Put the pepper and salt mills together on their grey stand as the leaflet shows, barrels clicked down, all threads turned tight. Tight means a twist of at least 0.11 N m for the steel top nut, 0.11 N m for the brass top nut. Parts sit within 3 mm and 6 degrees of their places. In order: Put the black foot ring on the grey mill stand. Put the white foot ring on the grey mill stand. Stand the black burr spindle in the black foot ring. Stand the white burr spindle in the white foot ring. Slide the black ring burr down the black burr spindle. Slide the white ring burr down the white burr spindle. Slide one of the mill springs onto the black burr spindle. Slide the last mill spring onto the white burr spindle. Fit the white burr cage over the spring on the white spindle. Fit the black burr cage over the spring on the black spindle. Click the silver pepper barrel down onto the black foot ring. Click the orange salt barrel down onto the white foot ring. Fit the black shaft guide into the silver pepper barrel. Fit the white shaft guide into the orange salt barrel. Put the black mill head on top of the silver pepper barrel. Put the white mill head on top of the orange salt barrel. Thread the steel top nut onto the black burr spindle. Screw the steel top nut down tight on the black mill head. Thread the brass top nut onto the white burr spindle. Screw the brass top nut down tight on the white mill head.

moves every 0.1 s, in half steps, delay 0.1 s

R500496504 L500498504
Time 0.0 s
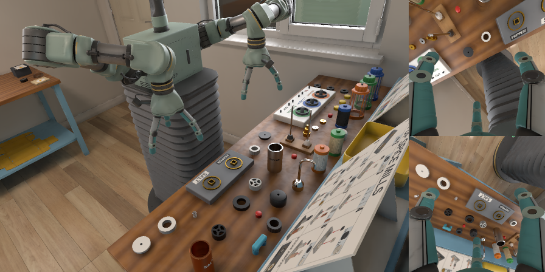C534 R463612418500600500566500575142t500418647i571541647m429541647e394539421 L534609480500600500435500424142t500582647i571459647m429459647e564555544

hold
hold
hold
R500498502
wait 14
B502496495
B508486484
B515472469
B521460456
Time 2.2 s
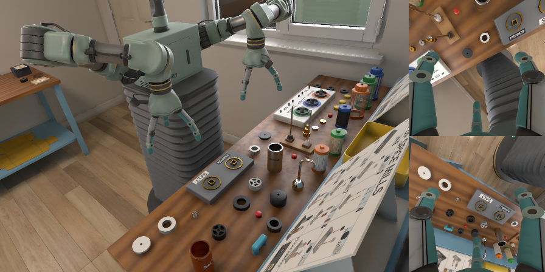C534 R460612417500600500567500574142t500418647i571541647m429541647e391538419 L533608477500600499433499426142t500582647i571459647m429459647e564555538

B524452447
B526449444
B525451447
B521458454
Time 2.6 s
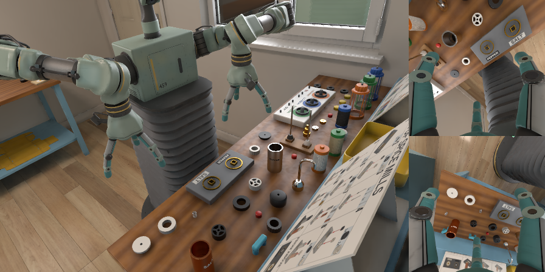C534 R434613392500600501578499563142t500418647i571541647m429541647e367539407 L515609441500600501423500436142t500582647i571459647m429459647e555555499

B515469466
B508484481
hold
hold
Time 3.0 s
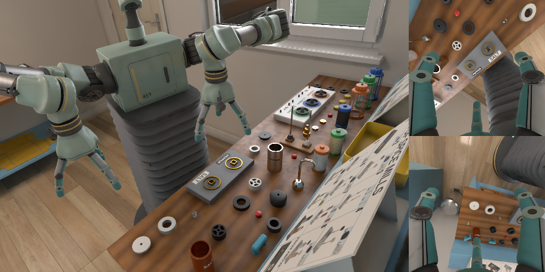C534 R413613378501600501584499555142t500418647i571541647m429541647e348538401 L499609419500600501417501445142t500582647i571459647m429459647e547555474

hold
hold
hold
hold
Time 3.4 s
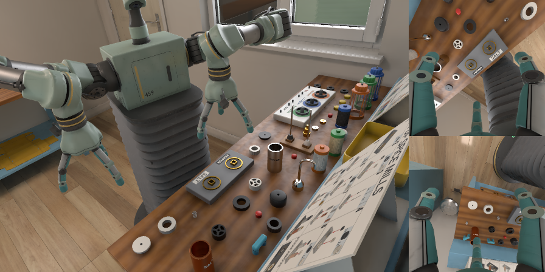C534 R415612381500600500584500555142t500418647i571541647m429541647e349538401 L501609421500600500417500445142t500582647i571459647m429459647e546555474

hold
hold
hold
hold
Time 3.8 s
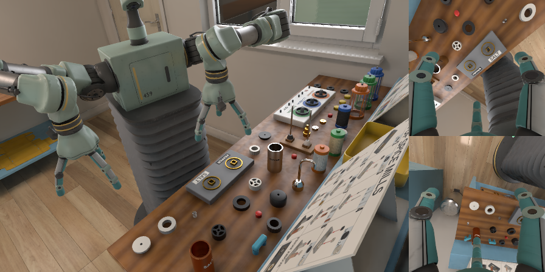C534 R414613379500600501584500555142t500418647i571541647m429541647e349539401 L500609420500600500417500445142t500582647i571459647m429459647e546555473

hold
hold
hold
L504508496t500492500i493504500m507504500
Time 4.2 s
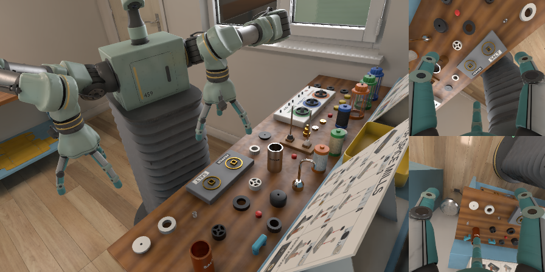C534 R414612380500600500584500555142t500418647i571541647m429541647e349539401 L500609420500600500417500445142t500582647i571459647m429459647e546555473

L508520490t500488500i489506500m511506500
L510530484500502500500t500489500i490506500m510506500
L510536480t500492500i491505500m509505500
L512544474t500494500i490506500m510506500
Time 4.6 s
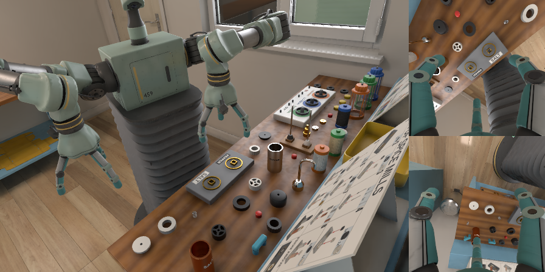C534 R414612380500600500584500555142t500418647i571541647m429541647e349538401 L501611419500600500416500445125t500571647i561465647m439465647e546557472

L515550468498502500500t500495500i490506500m510506500
L517556466498504500500t500494500i491505500m509505500
L517558466t500493500i490506500m510506500
L517558466500504500500t500492500i490506500m510506500
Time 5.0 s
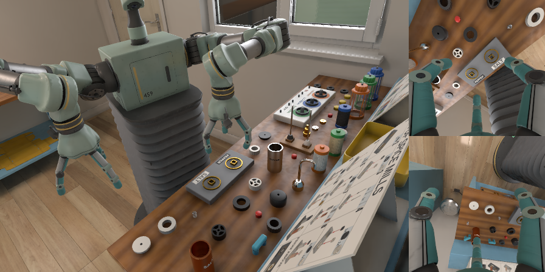C534 R414612380500600500584500555142t500418647i571541647m429541647e349539401 L503619413500600500416500446103t500563647i550471647m450471647e545562470

L517558466t500492500i490506500m510506500
L517560466500504500500t500492500i496502500m504502500
L517560468t500491500i496502500m504502500
L517562470498504500500t500492500i496502500m504502500
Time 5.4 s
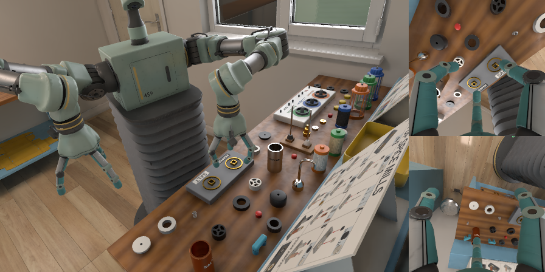C534 R414612380500600500584500555142t500418647i571541647m429541647e349538401 L505629407500600501415500448080t500553647i539477647m461477647e544568466

L515562470t500500499i498501500m502501500
L512562474498504500500t500489498i483510496m517510496
L510562478t500496500i499501500m501501500
L508562482500504500500t500495500i502499500m498499500
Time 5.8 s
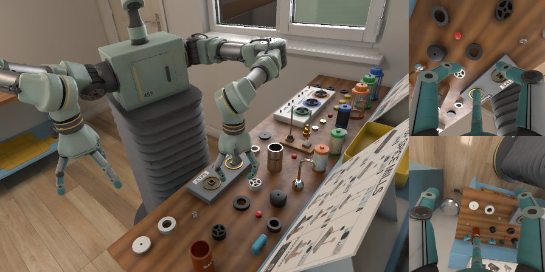C534 R414612380500600500584500555142t500418647i571541647m429541647e349538401 L508640402500600500414500450066t500546646i533481646m467481646e542575463

L508560484
L506552488
L506544492
L504536496
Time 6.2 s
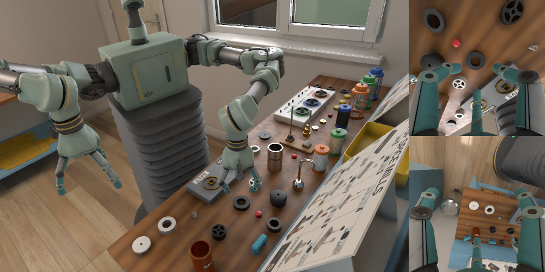C534 R414612380500600500584500555142t500418647i571541647m429541647e349538401 L509650399500600501413500451065t500541646i535480646m465480646e540581461

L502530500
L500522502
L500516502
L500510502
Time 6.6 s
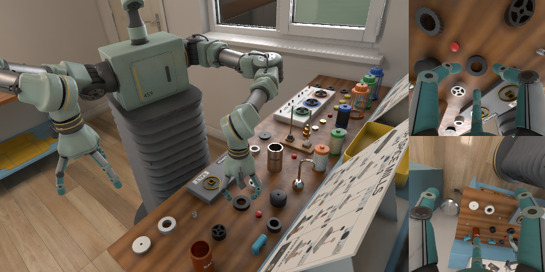C534 R414612380500600500584500555142t500418647i571541647m429541647e349538401 L510656398500600501413500451066t500541646i535480646m465480646e540585461

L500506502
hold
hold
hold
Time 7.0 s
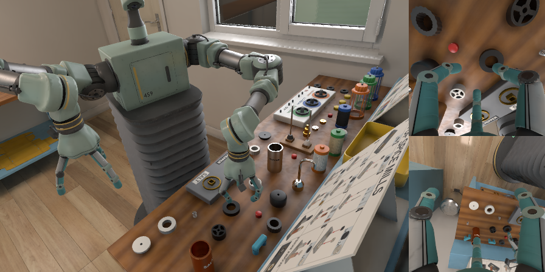C534 R414612380500600500584500555142t500418647i571541647m429541647e349538401 L509658398500600500413500451066t500541646i535480646m465480646e540586460

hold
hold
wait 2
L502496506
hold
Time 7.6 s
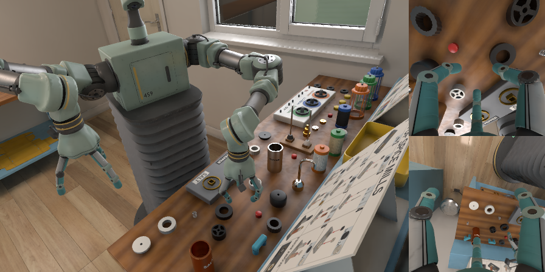C534 R414612380500600500584500555142t500418647i571541647m429541647e349538401 L509658398500600500413500451066t500541646i535480646m465480646e540586460

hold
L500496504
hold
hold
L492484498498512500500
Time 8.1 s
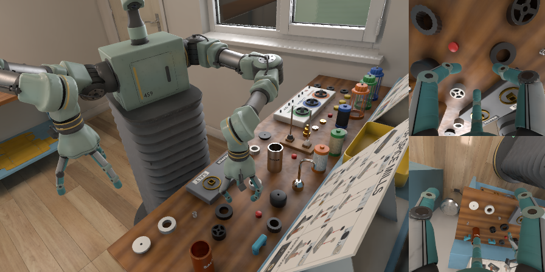C534 R414612380500600500584500555142t500418647i571541647m429541647e349538401 L510658398500600500413500451066t500541646i535480646m465480646e540586461

L482472494498522500500
L470464487500534500500
L460468483500540500500
L456474479500544500500
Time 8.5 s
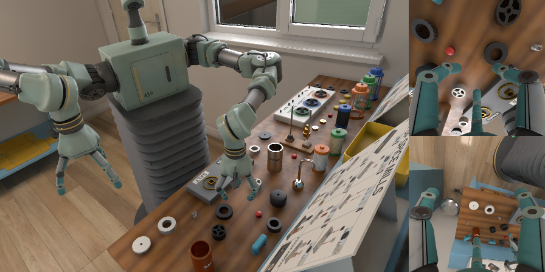C534 R415612380500600500584500555142t500418647i571541647m429541647e349538401 L507654396500600500407500463066t500541646i535480646m465480646e539583459

L452480477500544500500
L454494477500544500500
L458508479500542500500
L468522485498536500500
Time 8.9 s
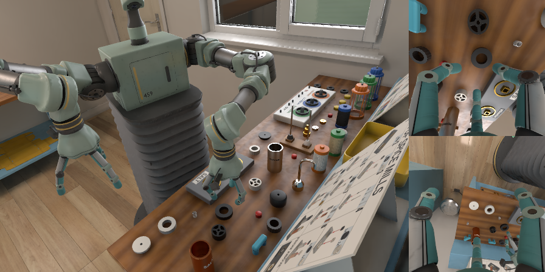C534 R414612380500600500584500555142t500418647i571541647m429541647e349538401 L499652392500600500401500487066t500541646i535480646m465480646e532580455

Re508500496 L480530494500526500500e478530486
L492528500500516500500
L496520502
L498510502
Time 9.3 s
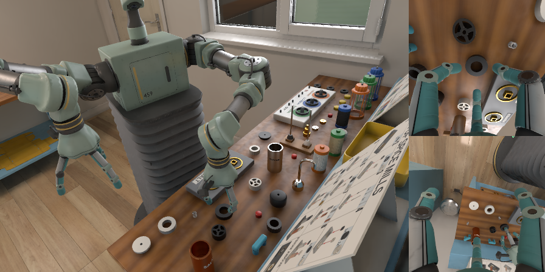C534 R414612380500600500584500555142t500418647i571541647m429541647e349538401 L496656391500600500400500501066t500541646i535480646m465480646e528584452

hold
hold
hold
hold
L502518502
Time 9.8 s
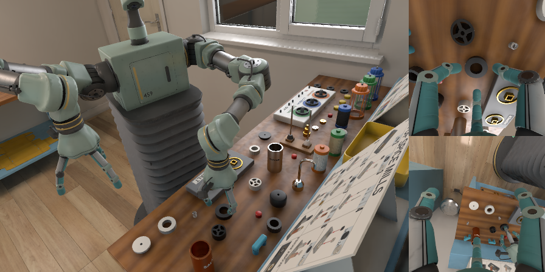C534 R414612380500600500584500555142t500418647i571541647m429541647e349538401 L495657391500600500400500502066t500541646i535480646m465480646e528585452

L502536500498498500500
L502544500
L500538500
L500524502
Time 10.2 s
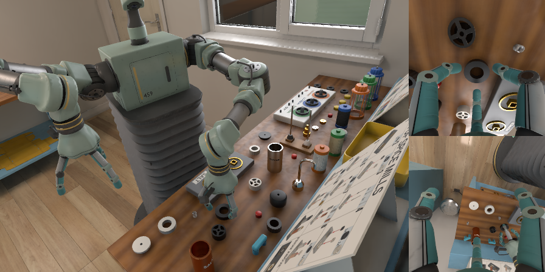C534 R414612380500600500584500555142t500418647i571541647m429541647e349538401 L496663390500600500400500501066t500541646i535480646m465480646e528588452

hold
hold
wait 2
Lt500496500i496502500m504502500
hold
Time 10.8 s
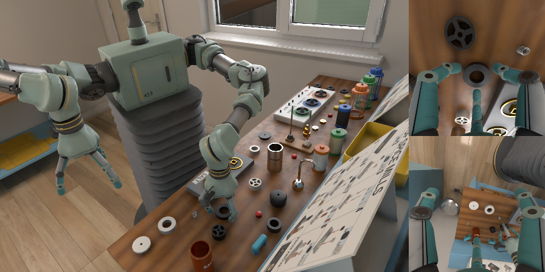C534 R414612380500600500584500555142t500418647i571541647m429541647e349538401 L495665390500600500400500501065t500541646i535480646m465480646e527590452

Lt500496500i496502500m504502500
Lt500496500i496502500m504502500
Lt500496500i496502500m504502500
Lt500496500i496502500m504502500
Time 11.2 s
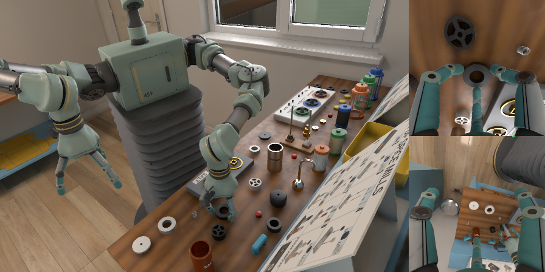C534 R414612380500600500584500555142t500418647i571541647m429541647e349538401 L496665390500600500400500501053t500535646i530483646m470483646e527590452

Lt500496500i496502500m504502500
Lt500499500i499501500m501501500
Lt500496499i494504498m506504498
Lt500492498i489507496m511507496
Lt500489497i486508495m514508495
hold
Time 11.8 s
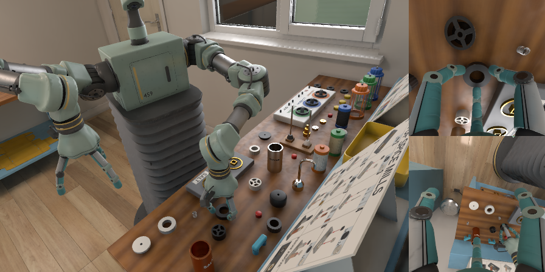C534 R414612380500600500584500555142t500418647i571541647m429541647e349538401 L496665390500600500400500501049t500533646i528484646m472484646e527590452

L500486504
L502464506
L506438520
L511416546
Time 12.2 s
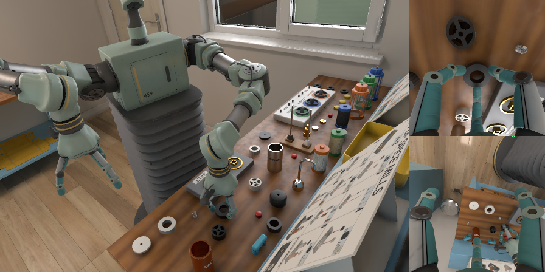C534 R414612380500600500584500555142t500418647i571541647m429541647e349538401 L496663390500600500400500501048t500533646i528484646m473484646e528589452

L517414576
L524424606
L528442625
L531458635
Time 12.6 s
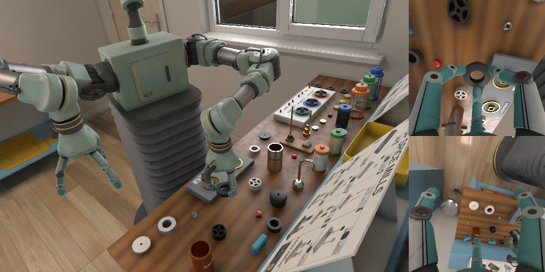C534 R414612380500600500584500555142t500418647i571541647m429541647e349538401 L498650402500600499400500501048t500533646i528484646m473484646e537580458

L531470639
L531480641
L529492637e568504591
L528502629
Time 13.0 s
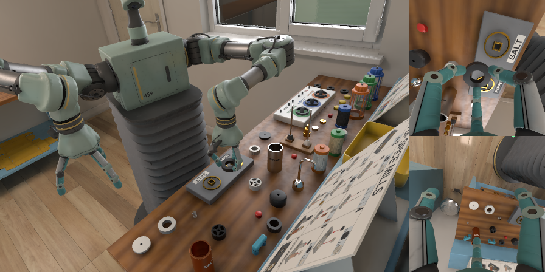C534 R415612380500600500584500555142t500418647i571541647m429541647e349538401 L504645424500600499400500501048t500533646i528484646m473484646e551575473

L524514604
L517526574
L509530544
L504526522
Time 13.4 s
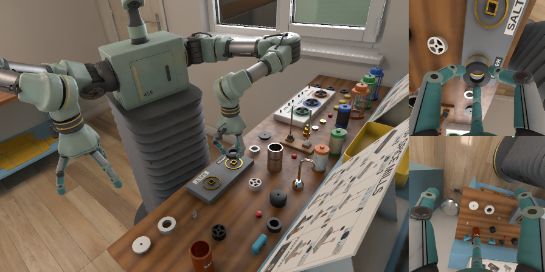C534 R415612380500600500584500555142t500418647i571541647m429541647e349538401 L508649441500600499400500501048t500533646i528484646m473484646e560578487

L502518510
hold
hold
hold
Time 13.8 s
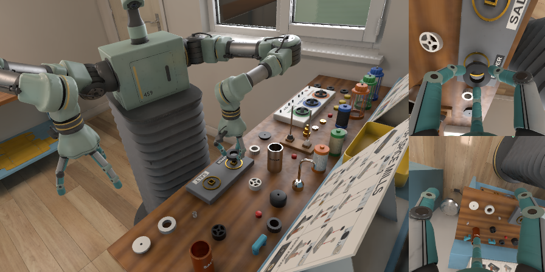C534 R415612380500600500584500555142t500418647i571541647m429541647e349538401 L508651442500600500400500501048t500533646i528484646m473484646e561580487

hold
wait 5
L498514498
L496530494
L496536494
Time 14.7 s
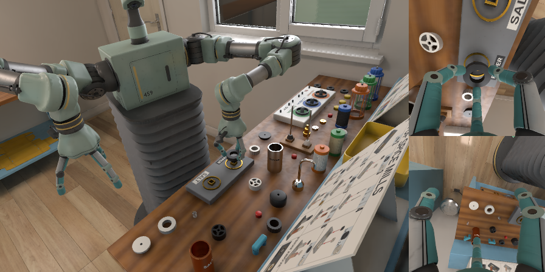C534 R415612380500600500584500555142t500418647i571541647m429541647e349538401 L508652441500600500400500501048t500533646i528484646m473484646e560580487

L496530496
hold
hold
hold
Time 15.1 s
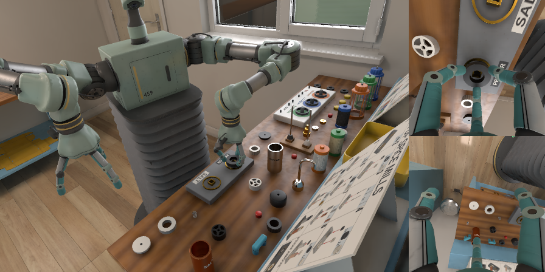C534 R415612380500600500584500555142t500418647i571541647m429541647e349538401 L507657440500600500400500501048t500533646i528484646m473484646e560584485

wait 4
L500498504
L502500504
L502502504
L502506504
L500508502
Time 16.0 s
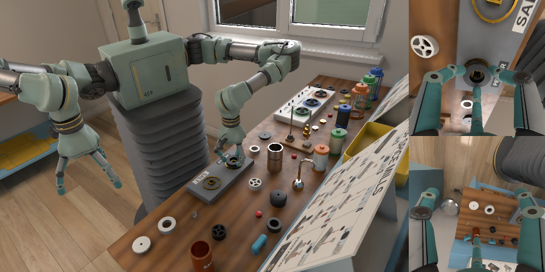C534 R414612380500600500584500555142t500418647i571541647m429541647e349538401 L507658441500600500400500501048t500533646i528484646m473484646e560584485

L500508502
L500506502
hold
Lt500489496m511507496
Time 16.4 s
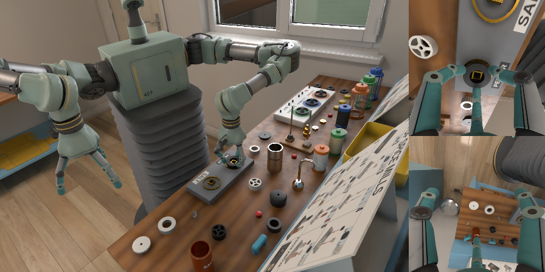C534 R414612380500600500584500555142t500418647i571541647m429541647e349538401 L508659441500600500400500501048t500533647i528484646m473484646e560585485

hold
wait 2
R498496502
R494494502498502500500
R486494498498504500500
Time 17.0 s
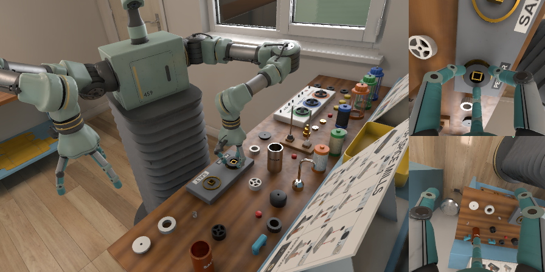C534 R414612380500600500584500555142t500418647i571541647m429541647e349538401 L508659441500600500400500501048t500532646i528484646m473484646e560585485

R478492496498506500500
R468490493498508500500
R460490491498510500500
R454488489496512500500
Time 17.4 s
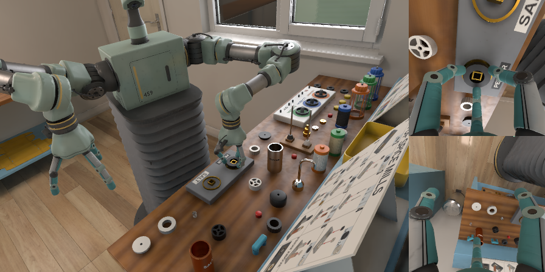C534 R411611378500600499586500552142t500418647i571541647m429541647e346539402 L508659441500600500400500501048t500532646i528484646m473484646e560585485

R446490489496512500500e462508525
R440490489496514498500e455510529
R434492493498516498500e451514531
R432494495498518496500e447522531
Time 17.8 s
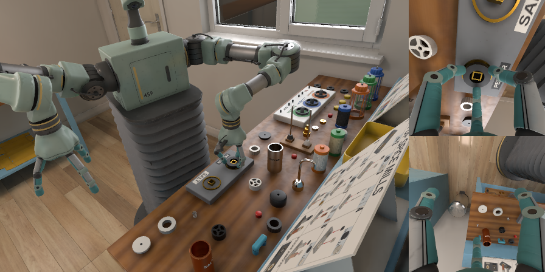C534 R402610376501600497589500545142t500418647i571541647m429541647e339541406 L508659441500600500400500501048t500532646i527484646m473484646e560585485

R430500497500518496500e445530531
R430506501500516496500e443538531
R432512503502516494500e445544529
R438518507502516494500
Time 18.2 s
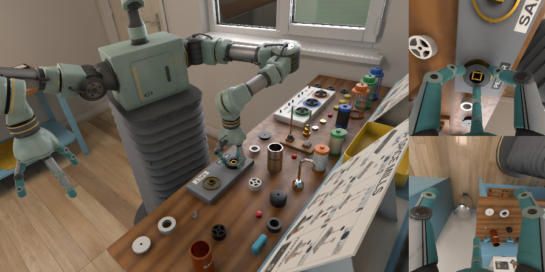C534 R390611375504600497593498536142t500418647i571541647m429541647e329546412 L508659441500600500400500501048t500532646i527484646m473484646e560585485

R446524509504514492500
R456530513506512490500
R466536515508508490500
R478540518510506490500e470576507
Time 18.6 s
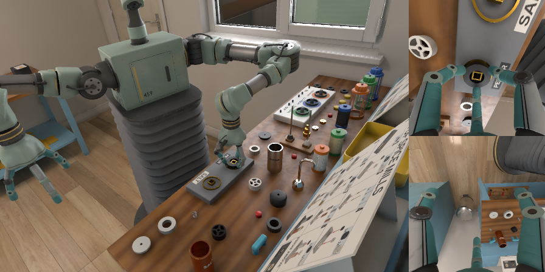C534 R382615376509600499595492529142t500418647i571541647m429541647e319556417 L507659441500600500400500501048t500532646i527484646m473484646e560585485

R490544518510502488500e480580500
R504546518510498488500e486590492
R516544518510494488500e496588484
R530544519508490490500e509586472
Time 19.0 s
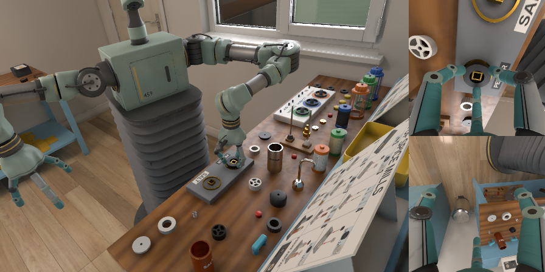C534 R381623379517598506595482527142t500418647i571541647m429541647e315572417 L507659441500600500400500501048t500532646i527484646m473484646e560585486

R542540519508488492500e519588468
R552536517508484492500
R560530515506480494500e539582451
R568522513504478494500e549562447
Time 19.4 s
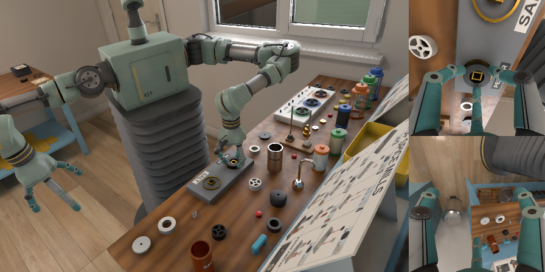C534 R387629381520597511592477533142t500418647i571541647m429541647e317582414 L508659441500600500400500501048t500532646i527484646m473484646e560585486

R572514513500476496500e553544447
R576506511498474500500e559536443
R574500511498474502500e565522441
R572494509496474504500e569514441
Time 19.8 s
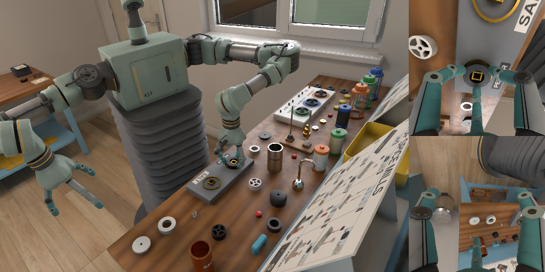C534 R399632383520597515586475545142t500418647i571541647m429541647e324591405 L508659441500600500400500501048t500532646i527484646m473484646e560585486

R568490509494474506500e567502445
R564484507492474506500e571494447
R560480507490476508500e569488451
R556478507488478508500e569482455
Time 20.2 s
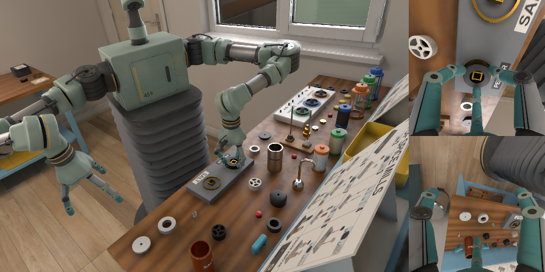C534 R410631383515598514579479558142t500418647i571541647m429541647e335592396 L508659440500600500400500501048t500532646i527484646m473484646e560585485

R550476505488480510500e565478459
R542476505488480510500e561474465
R536474503488482510500e553468471
R532476505488484510500e546468475
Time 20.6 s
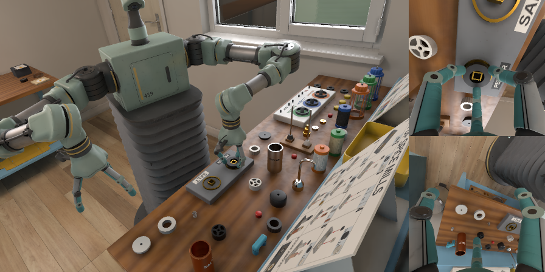C534 R418628384508599509573488568142t500418647i571541647m429541647e345589390 L508659441500600500400500501048t500532646i527484646m473484646e560585485

R528478503488488508500e542470479
R522480504490490508500e540476483
R518480502490492508500e532476487
R514484502492492506500
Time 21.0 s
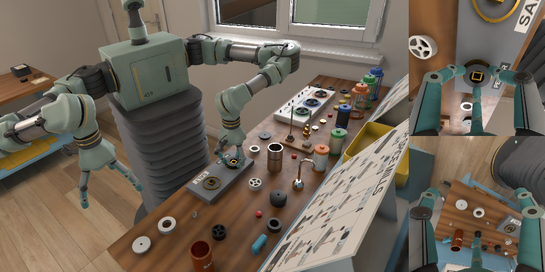C534 R422624383502600503568497574142t500418647i571541647m429541647e353583386 L508659441500600500400500501048t500532646i527484646m473484646e560585485

R510488502494494504500
R506490502
hold
hold
